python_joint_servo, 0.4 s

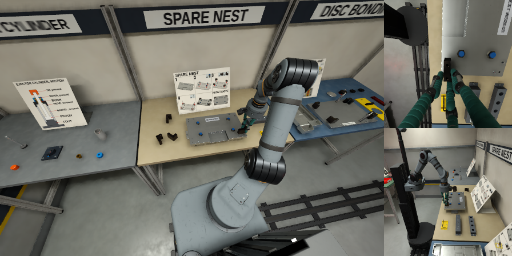R joints 65 -33 30 110 -11 46 8, 427 -327 112, 1 0 -100, 79 61 1, 24. Torso joints 818. Base. Head -17 52. Camera 13 147 785, 59 -18 -78, -29 -96 0
arm.servo_j([1.131, -0.574, 0.528, 1.926, -0.199, 0.794, 0.140])
arm.gripper.move(0.024)
torso.move(0.818)
base.move(0.000, 0.000, 0.000)
head.move(-0.291, 0.901)

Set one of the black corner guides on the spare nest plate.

arm.servo_j([1.141, -0.579, 0.536, 1.952, -0.186, 0.755, 0.143])
arm.gripper.move(0.000)
